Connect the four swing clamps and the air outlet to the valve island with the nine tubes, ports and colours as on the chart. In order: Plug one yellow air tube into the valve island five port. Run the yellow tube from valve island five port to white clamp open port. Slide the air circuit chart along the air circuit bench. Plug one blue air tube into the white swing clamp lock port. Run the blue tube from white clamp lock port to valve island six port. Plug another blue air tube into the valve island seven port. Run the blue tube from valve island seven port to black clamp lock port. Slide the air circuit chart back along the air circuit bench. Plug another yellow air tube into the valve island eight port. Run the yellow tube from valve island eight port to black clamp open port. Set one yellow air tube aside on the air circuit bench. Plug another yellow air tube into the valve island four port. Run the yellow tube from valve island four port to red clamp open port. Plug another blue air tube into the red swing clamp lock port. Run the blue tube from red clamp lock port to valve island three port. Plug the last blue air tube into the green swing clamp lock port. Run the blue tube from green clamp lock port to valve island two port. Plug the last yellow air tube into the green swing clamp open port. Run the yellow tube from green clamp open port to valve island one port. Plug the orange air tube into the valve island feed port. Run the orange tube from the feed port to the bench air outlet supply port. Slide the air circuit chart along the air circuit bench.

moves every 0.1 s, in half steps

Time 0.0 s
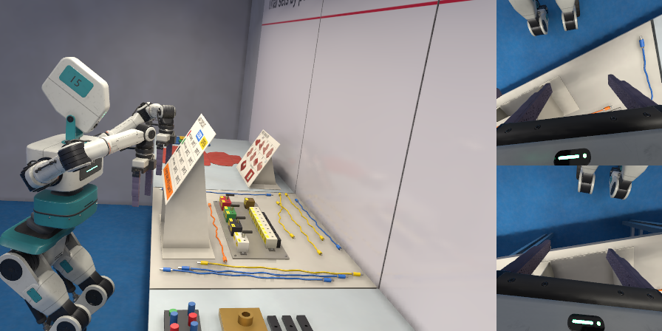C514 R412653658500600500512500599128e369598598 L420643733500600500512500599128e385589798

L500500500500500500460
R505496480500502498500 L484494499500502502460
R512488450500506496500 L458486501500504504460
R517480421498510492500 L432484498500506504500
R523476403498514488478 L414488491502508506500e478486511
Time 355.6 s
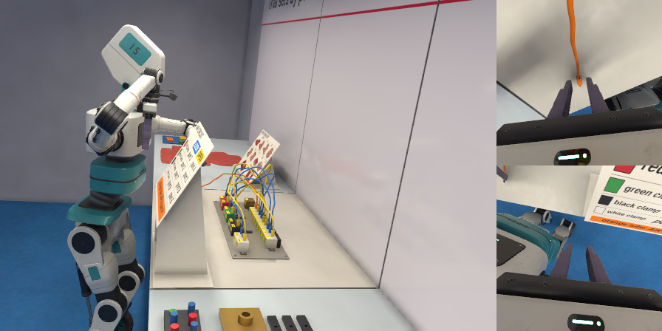C514 R412600661495600499523500403032e399563595 L432680763479598504479500402032e434610834

L500520500497506484500
L500526500498502492500
L500520500
L498510500
hold
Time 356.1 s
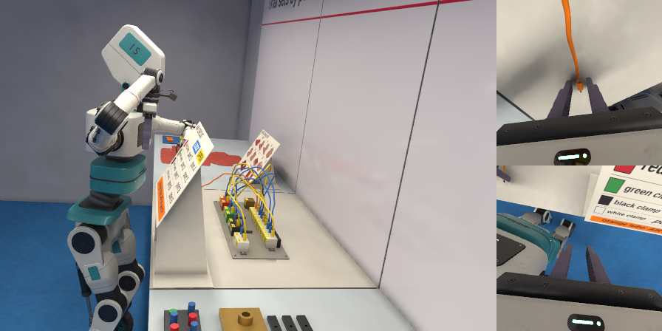C514 R412600661495600499523500403032e399563595 L432685763487599503477500403032e432612836

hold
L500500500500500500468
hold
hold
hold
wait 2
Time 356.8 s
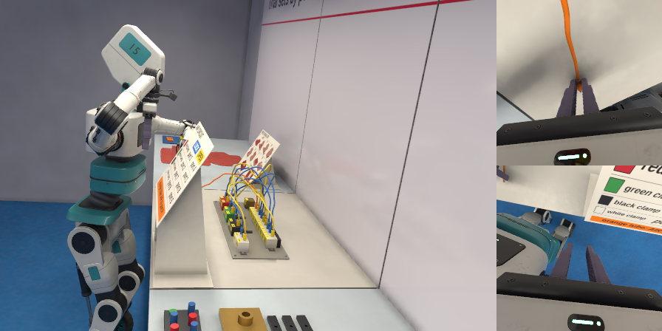C514 R412600661495600499523500403032e399563595 L431685763487599503477500403012e432612836

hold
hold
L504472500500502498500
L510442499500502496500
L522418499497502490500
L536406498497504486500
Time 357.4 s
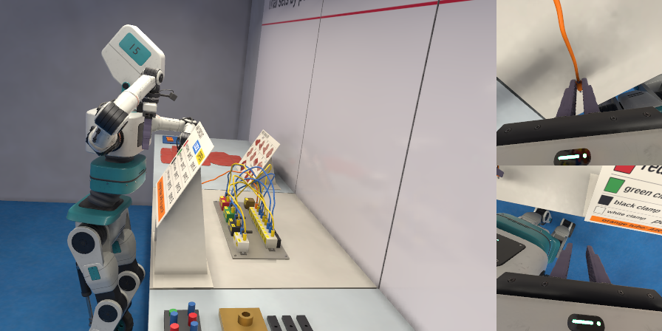C514 R412600661495600499523500403032e399563595 L434674763492600502476500403013e432607837

L548402499495506482500
L560406498495508478500
Re498500500 L576416497492510474500e494458506
L590426494492510470500e493468508
L600438494490510467500e489480509
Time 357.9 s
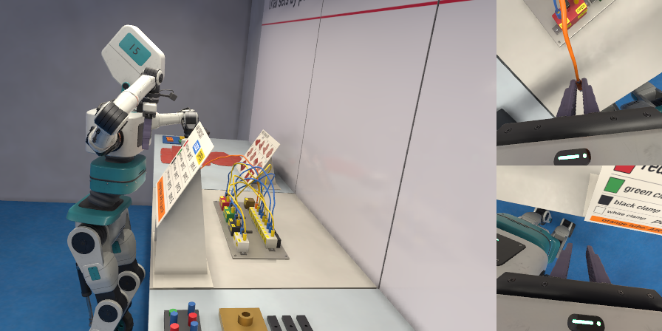C514 R412600661495600499523500403032e399563595 L452650762513599495468500405013e431596838

L608450495488510465500
L610462495486510465500
L610472495486512465500
L610488493486512465500
L610502493484510465500
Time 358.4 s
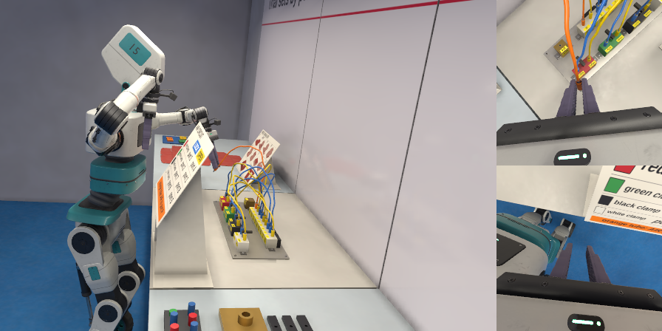C514 R412600661495600499523500403032e399563595 L481640760542589481458500409013e426597842

L610516493484510465500
L608526493482512465500e477528515
L606534493482512465500e483530509
L602538494482510465500e488534505
L592544492480510467500
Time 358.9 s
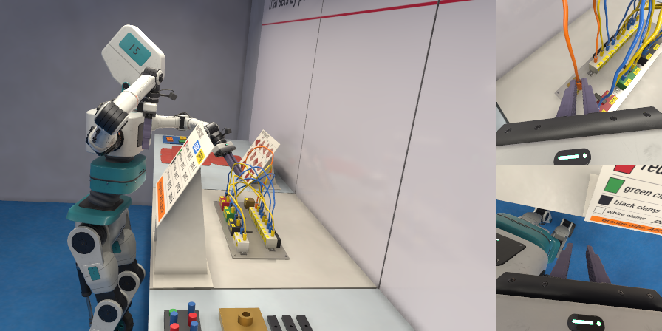C514 R412600661495600499523500403032e399563595 L511647758564568463449500414013e423605844

L580552493480512469500
L556556495485508477500
L530558496491504487500
L512556497496502494500
L502550498
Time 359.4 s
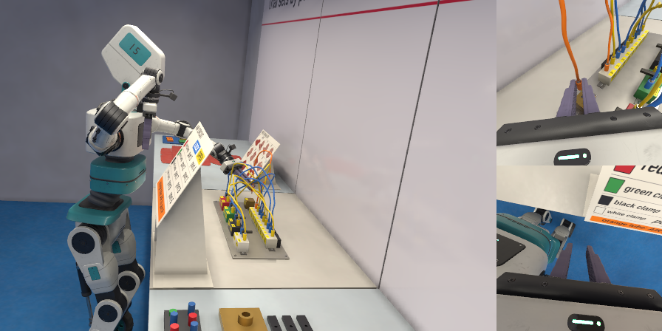C514 R412600661495600499523500403032e399563595 L524661757571551451444500417013e423615842

L498532498
hold
hold
L500500500
hold
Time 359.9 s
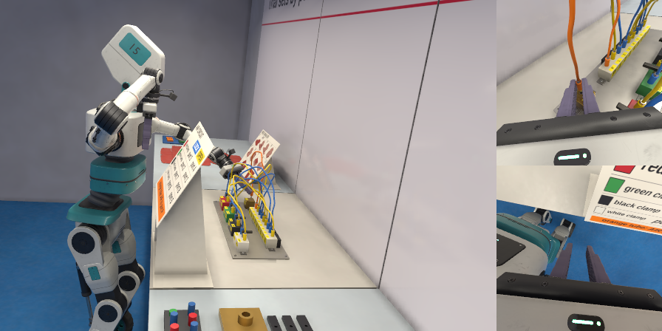C514 R412600661495600499523500403032e399563595 L524665757571551451444500417013e423617841

hold
hold
hold
L502504500
L504508498
